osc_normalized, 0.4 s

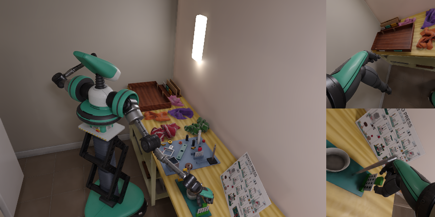R -127 -853 938, -12 -15 -98, 76 -65 0, 26, tips 15 19 124, 15 75 126, 7 44 74, -10 41 65, -22 39 59. L 394 314 1250, 0 0 -100, -100 0 0, 96, tips 15 12 123, 21 -106 124, 4 -106 125, -13 -107 122, -28 -104 102. Base. Camera -960 -1010 2044, 75 41 -52, 50 -86 4

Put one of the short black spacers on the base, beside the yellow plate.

[-0.002, 0.004, 0.223, 0.000, 0.000, 0.000, 0.47, 0.000, 0.000, 0.000, 0.000, 0.000, 0.000, 0.000, 0.000, 0.000, 0.000, 0.000, 0.000, 0.000, 0.000, 0.000, 0.000, 0.000, 0.000, 0.000, 0.000, 0.000, -1.00, 0.000, 0.000, 0.000, 0.000, 0.000, 0.000, 0.000, 0.000, 0.000, 0.000, 0.000, 0.000, 0.000, 0.000, 0.000, 0.000, 0.000, 0.000]
